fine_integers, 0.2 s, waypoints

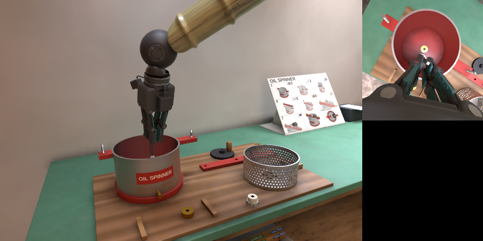R 852 -121 199, 27 0 -96, 1 -100 0, 9. Camera 300 163 410, 79 -54 -28, -58 -82 -5
85201,-12133,19898,31103,230,4336,901

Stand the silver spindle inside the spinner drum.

86532,-12250,19269,31101,226,4349,1
